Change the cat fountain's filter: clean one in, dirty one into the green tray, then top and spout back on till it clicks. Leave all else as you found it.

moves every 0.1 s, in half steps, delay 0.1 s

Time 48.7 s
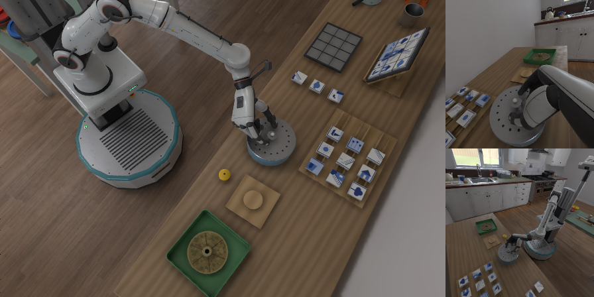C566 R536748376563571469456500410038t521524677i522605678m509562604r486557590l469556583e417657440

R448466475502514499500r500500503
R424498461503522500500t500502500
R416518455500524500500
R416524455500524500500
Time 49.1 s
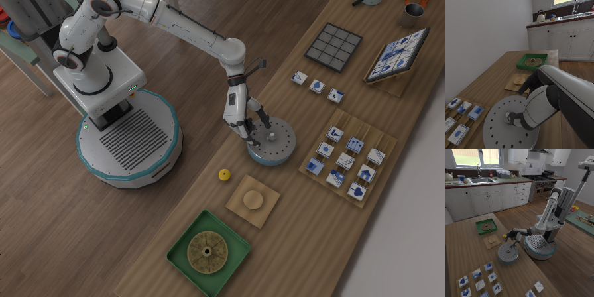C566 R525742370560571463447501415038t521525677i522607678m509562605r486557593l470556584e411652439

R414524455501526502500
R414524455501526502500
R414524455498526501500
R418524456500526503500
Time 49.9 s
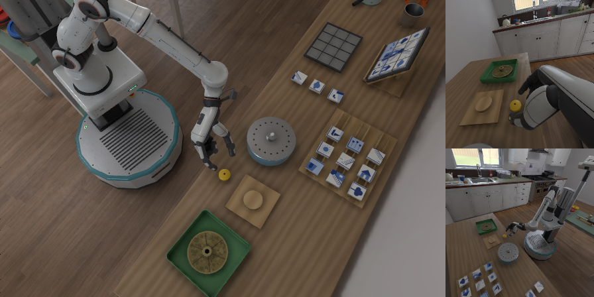C566 R491753351544572446422501438038t521526677i522607678m509562605r486557593l470556584e407650433

R492514499
R494508499
R497506500
R499504498500502500500
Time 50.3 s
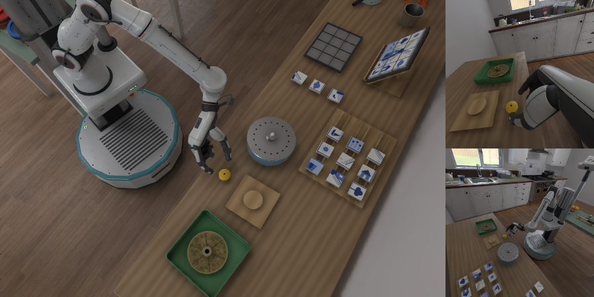C566 R489757350543572445421501439038t521526677i522607678m509562605r486557593l470556584e408651432

hold
R498498501
hold
hold
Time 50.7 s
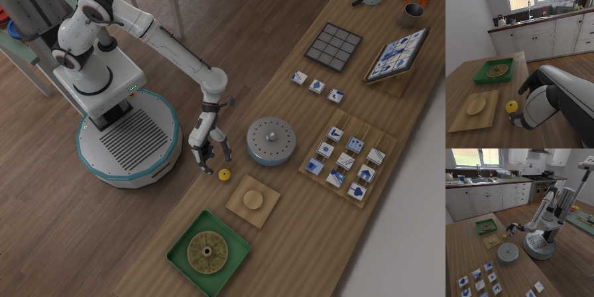C566 R489758350542572445420501440038t521526677i522607678m509562605r486557593l470556584e409652432

R502508493t500503500i499497500
R507518486i500497500
R509530480498500501500t501509499i501491499m500500497r500500498l500500498
R511532478t500501500i500498500m500500501r500500501l500500501
R509526482500498500500t500507499i500492499m500500499r500500499l500500499
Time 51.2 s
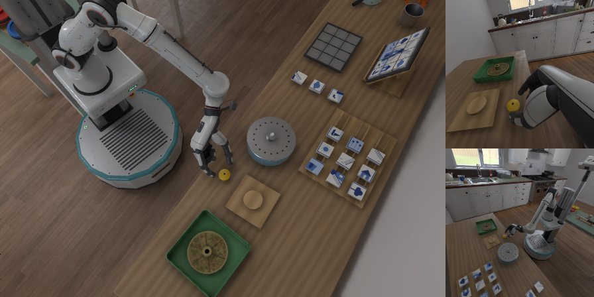C566 R491762347542572444420500440032t521530676i522603678m509562604r486557593l470556584e412655430

R505518488t499498500i499502500m500500502r500500501l500500501
R502510493t500498500
R500502497500500500500
hold
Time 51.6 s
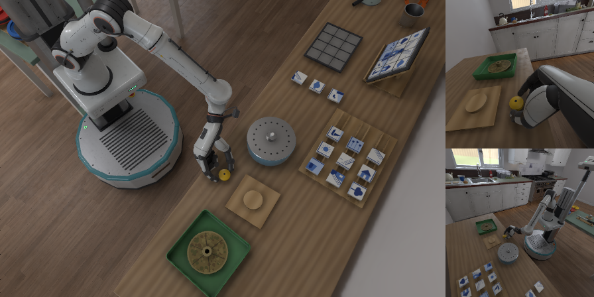C566 R493767344542572445420500440029t521531676i522602678m509562605r486557593l470555584e415659428

Rt500502500i500498500
Rt500504500i500496500
Ri500496500
Rt500503500i500496500
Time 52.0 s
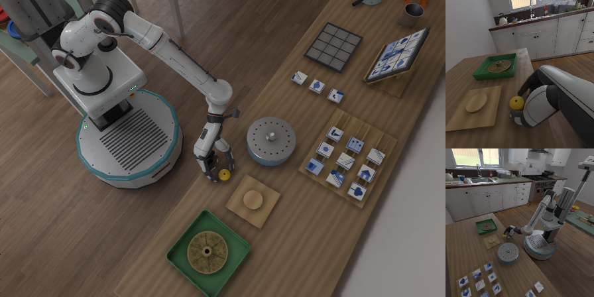C566 R493767344542572445420500440027t521533676i522600678m509562605r486557593l470556584e415659428

Rt500503500i500496500
Ri500496500
Rt500503500i500495500
Ri500496499m500500499
Rt501510498i501490497m500500496r500500497l501501497
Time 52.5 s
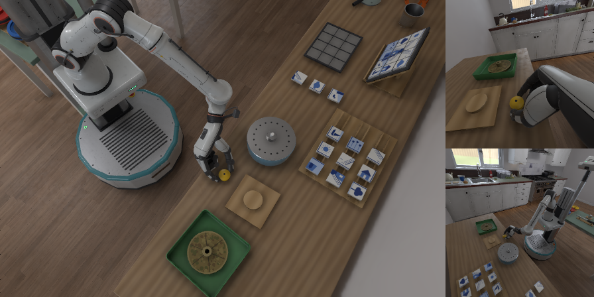C566 R493767344542572445420500440023t521535676i522597678m509561605r486557593l470556584e415659428

Rt501517496i502484496m500499495r500500496l501501496
R498496501t501518496i502484496m500500495r500500496
R498482501t501518496i502483496m500500495r500500496l501501496
R500466503m500500495r500500496
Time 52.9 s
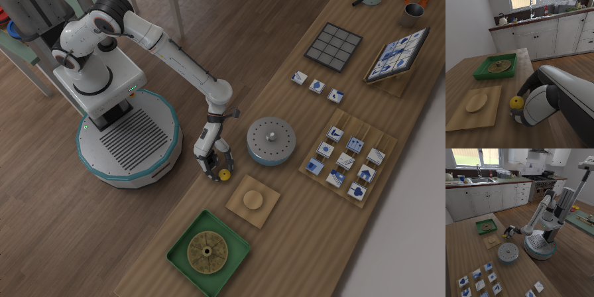C566 R493767344542572445420500440021t521536676i522595678m509561600r486557589l470557581e415659428

R509448508500496500500t502518496m500500496r500501496l500501497
R522438518500492500500m500500496r500501496l500500497
R542436533500486500500m500500496r499501496l500501497
R560444544500480500500m500500496r499501496l500501497
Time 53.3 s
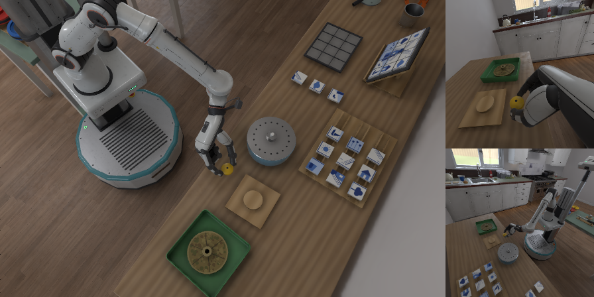C566 R497755347544572447423500436021t521536676i522595678m509561594r486558584l470558576e411654430

R569452549500478500500
R570460551500478500500m500502498r500502498l500501497
R572458553499476498500
R572456553500474497500
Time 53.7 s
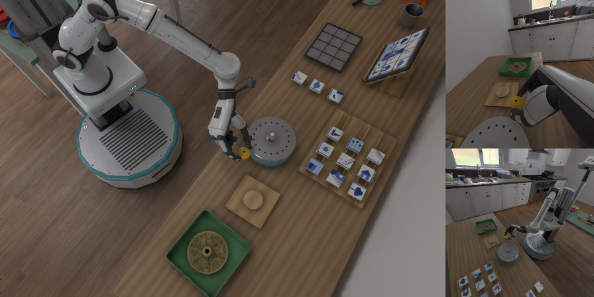C566 R513745359552573455435499424021t521536676i522595678m509563590r486559581l469559573e411653435

R570458551500476497500m500501499r499502499
R569458549500476497500
R561466546500478500500
R550474536500482500500
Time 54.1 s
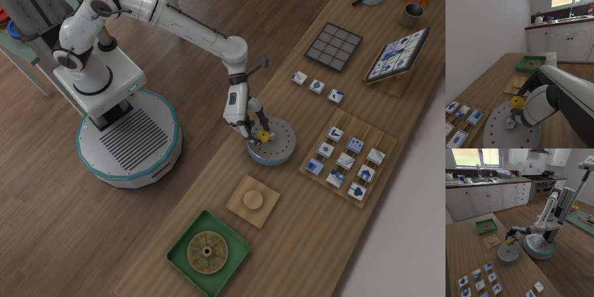C566 R529737370559572464449500414022t521536676i522595678m509564589r485561580l469559572e412653439

R533494525500488497500
R516510513500492497500
R507512505
R500508500
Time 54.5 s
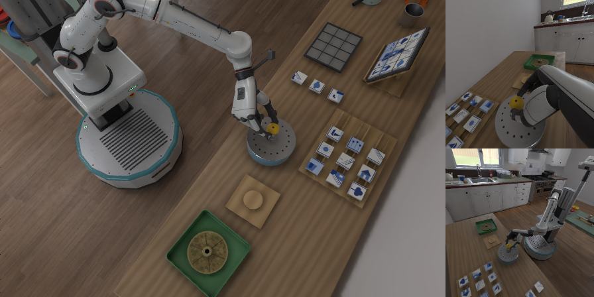C566 R536737376562572469456499410022t521536676i522595678m509564589r485561580l469559572e413654440

R497504500
R496502501
R496500501
hold
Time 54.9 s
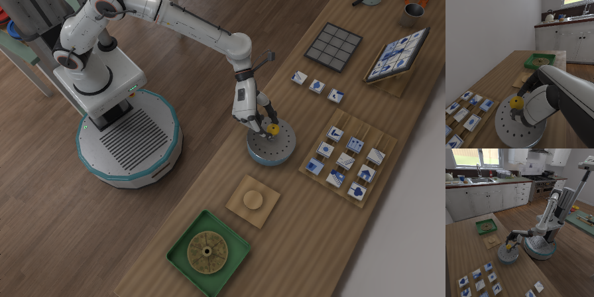C566 R536738376562572469456500410022t521536676i522595678m509564589r485561580l469559572e414655440

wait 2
R499508498
R499520498
R499526498
R497522500
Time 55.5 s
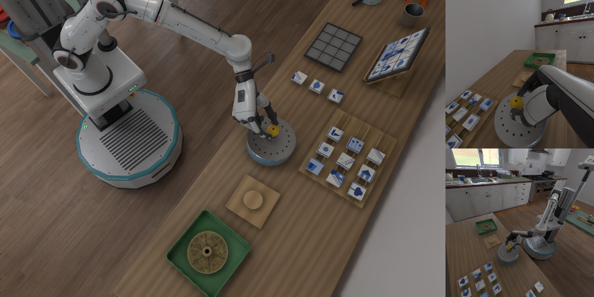C566 R537741375562572470456500410022t521536676i522595678m509564589r485561580l469559572e415655440

R497510500
hold
hold
R497498500t501514497i502487497
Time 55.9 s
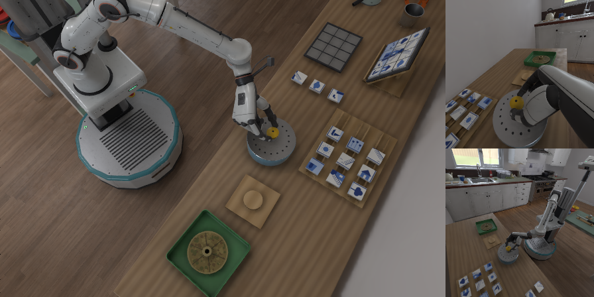C566 R537744375562572469456500410022t522536676i522595678m509564589r485561580l469559572e416657440

Rt500505499i500496499
Rt500499500i500501500
Rt500499500i500501500
Rt500498500i500501500
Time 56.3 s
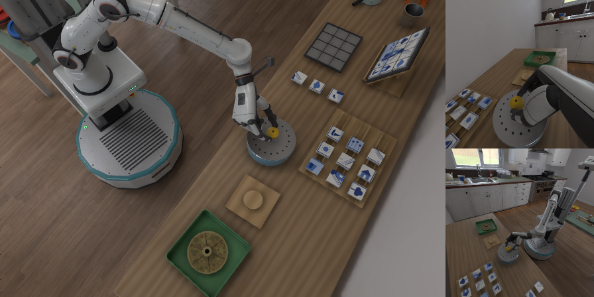C566 R537744375562572470456500410024t522535676i522597678m509564589r485561580l469559572e416657440

Rt500498500i500502500
Rt500495500i500505500m500499502r500499502l500499502
Rm500499508r500500505
Rt500497500m500497511r500497508l501497507
Rm500498510r500499504l501498504
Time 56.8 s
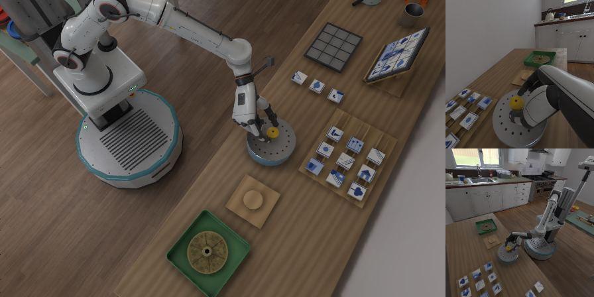C566 R537744375562572469456500410031t522530676i522602678m509563594r485561583l468558574e416657440

R497494500m500500508r501496506l501498508
R497480500r501497505
R498466504r500498505l501499505
R505462522m500500502
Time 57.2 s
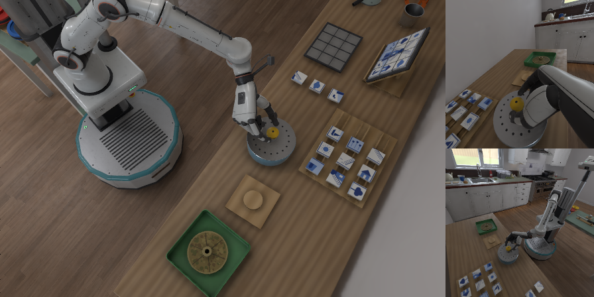C566 R537741375562572469456500410031t522530676i522603678m509562604r486556591l469556583e415656440

R515470540r500501502l501500502
R517490543r500501502
R511512532
R506528516
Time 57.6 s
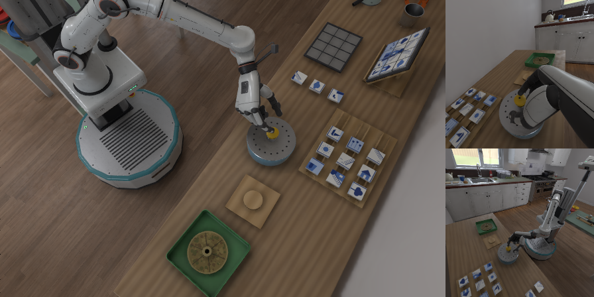C566 R540738383562572469456500410031t522530676i522603678m509562606r486557594l470555585e415656443

R501534504
R497544500i499500500
R496552501
R497552500i497502501
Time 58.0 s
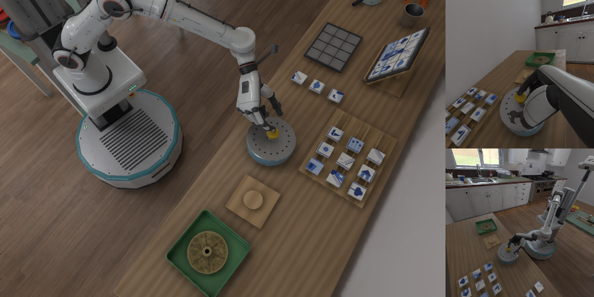C566 R540740384563570467456498410031t522530676i525601677m509562606r486557594l470555585e417658444

Ri497503501
R499548498i496503501
Ri495503501
R499544496i494503501
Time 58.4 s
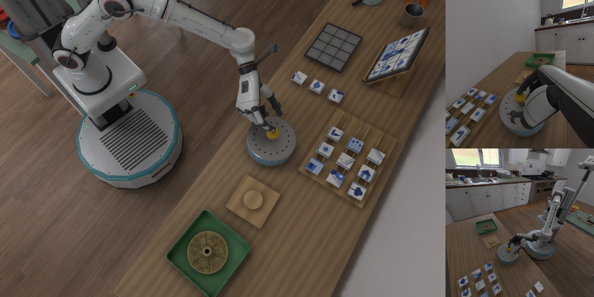C566 R540740384563570466456496410031t522530676i526602677m509562606r486557594l470555585e418658444

R499534496i493502501
R497520497i493502501
R496498495i493502501
R494480489i492502500
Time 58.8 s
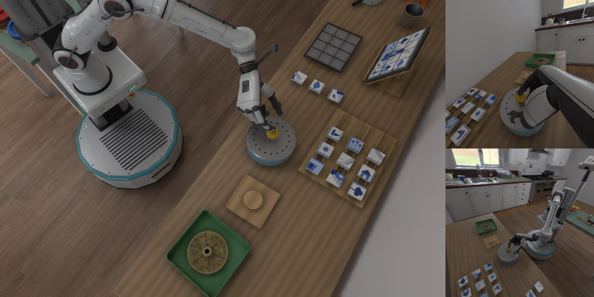C566 R541739384562571467456496410032t522530676i522603678m509562606r486557594l470555585e418658444

R483480470
R475490453i499499499
R479512458i501498499
R487530475i502498499
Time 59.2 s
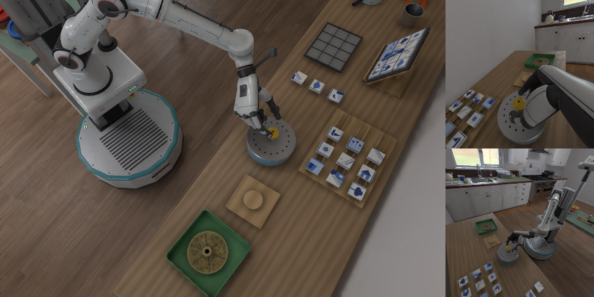C566 R538737378562572469456499410032t522530676i520604678m509562606r486557594l470555585e415655442

R492534491
R495524497
R496510501
R497502500
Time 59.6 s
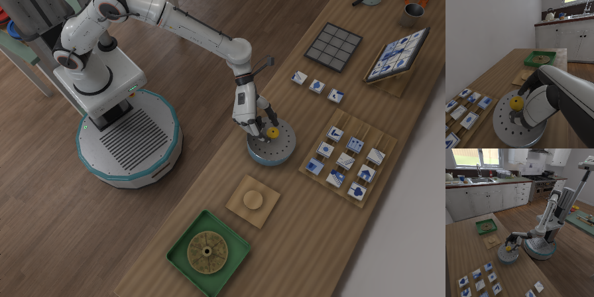C566 R537744375562572470456500410032t522529676i522603678m509562606r486557594l470555585e416656440

R497498500
Rt500502500i500499500
Rt500504500i500496500
Rt500504500
Rt500504500i500496500
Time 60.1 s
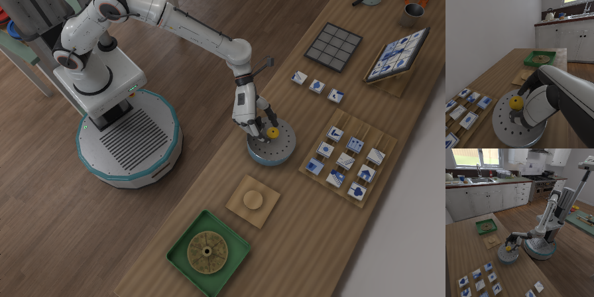C566 R537744375562572470456500410029t522531676i522602678m509562606r486557594l470555585e416657440

Rt500503500i500496500
Rt500503500
Rt499499500i499496500
Rt500503500i500497500l500500499
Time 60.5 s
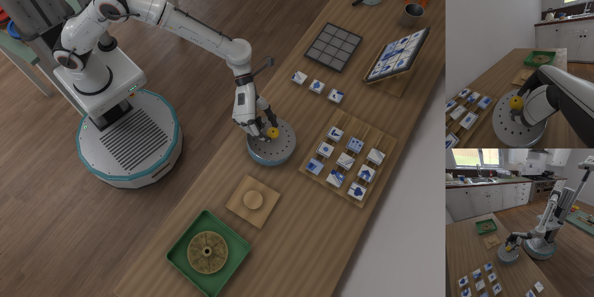C566 R537744375562572470456500410024t522535677i522597678m509562606r486557594l470555585e416657440

Rt500512497i501489497m500500496r500500497l500500497
Rt502522495i503480495m500499495r500500496l501500496
Rt502524493i503477493r500500496l501501496
R497494500t502524494i503476494m500500495r500500496l501501496
R497492500i503477493m500500495r500500496l501501496
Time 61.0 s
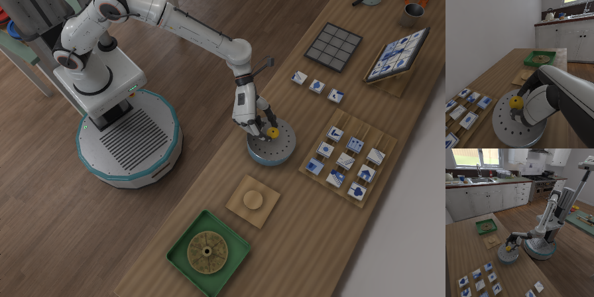C566 R537744375562572470456500410020t522537676i522595678m509561601r486557590l470556581e416657440

R497492500r500500496
Rm500500496r500501496l500501497
Rm500500496r499501496l500501497
hold
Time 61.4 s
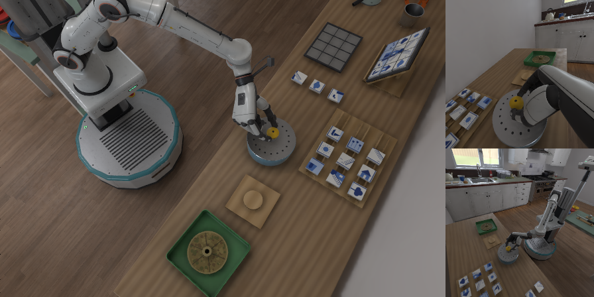C566 R537744375562572470456500410020t521537676i521595678m510561595r486557585l470557576e416657440

Rt502519496i503483496m500500498r500500498l500500498
Rt501506499i501494499m500500501r500500501l500500501
Rt500499500i500501500m500500502
Rt500499500i500501500r500500502
Rt500498500i500501500
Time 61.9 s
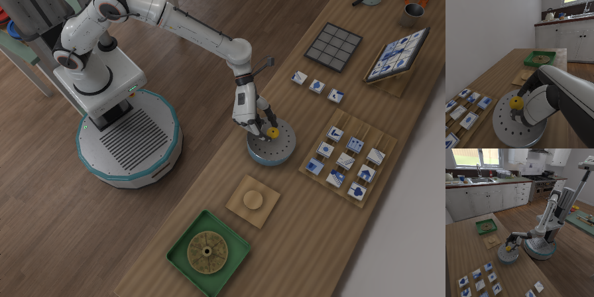C566 R537744375562572470456500410023t520535677i521597678m510561594r486557584l469558576e416657440

Rt501498500i500502500
Rt501494500i500505500m500500502r500500502l501499501
Ri500506500m500499504r500500504l500499502
Rm499500508r500500506l500499502
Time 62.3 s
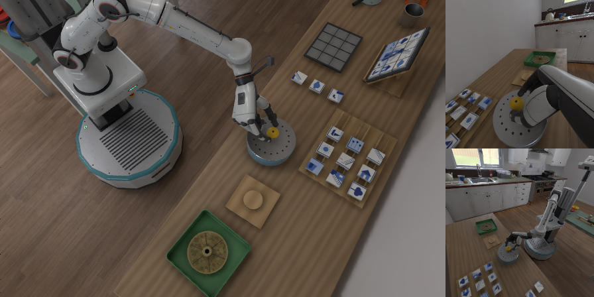C566 R537743375562572469456500410029t521531677i521601678m510561596r486557585l470557577e416656440

Rt500499500m499501508r500500506l500499502
R496494501t500499500i500502500r500500503l500500502
R494480502t500493500i500507500r499500503l500500502
R491462505t500488500i500512500m500501502l500500502
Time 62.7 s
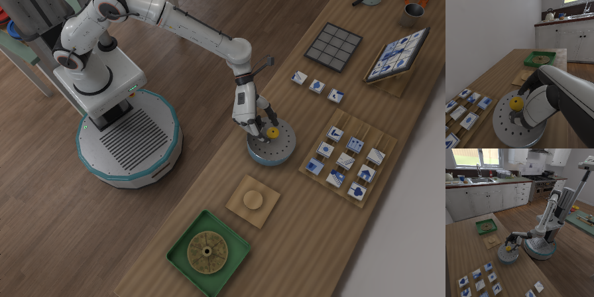C566 R536743375562572469456500410034t521528677i521605678m509561604r486557591l469556579e416656440

R478446511t500489500l501500502
R464436516t500493500m500500501r500500501l501500502
R451434522l501500502
R445444527l500500502
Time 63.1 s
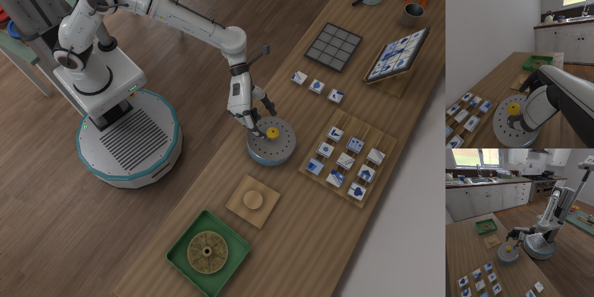C566 R531731378562572469456500410052t521516677i521616678m509562606r486557594l470556582e409650442

R454460522
R466472515l500499502
R479484509
R487490506
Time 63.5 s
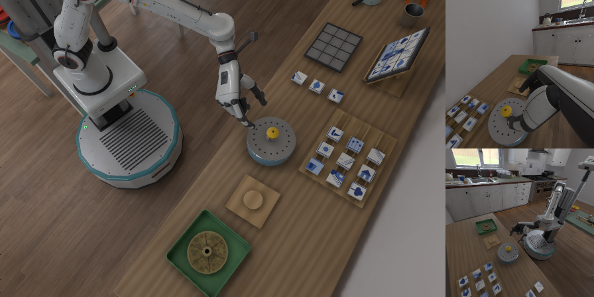C566 R522723382562572470456500410052t521515677i521617678m509562606r486557594l469556584e399643444

R491492502l501500500
R493494501
R496496501
hold
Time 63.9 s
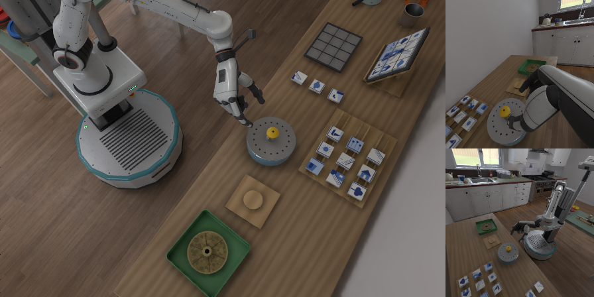C566 R521722383562572470456500410053t521515677i521617678m509562606r486557594l470555585e397641445

hold
hold
hold
hold
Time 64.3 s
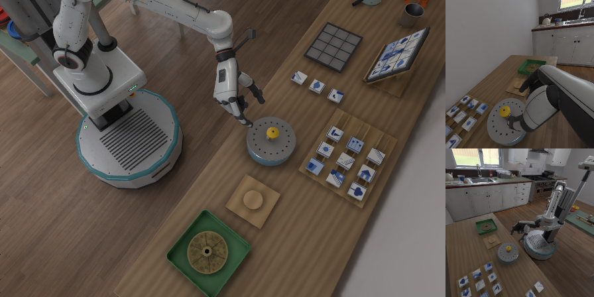C566 R521722383562572470456500410053t521515677i521617678m509562606r486557594l470555585e397641445

hold
hold
hold
hold
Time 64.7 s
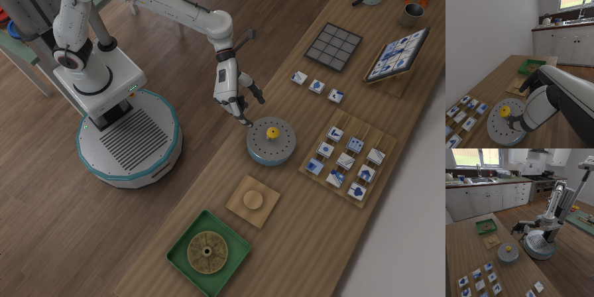C566 R521722383562572470456500410053t521515677i521617678m509562606r486557594l470555585e397641445

done
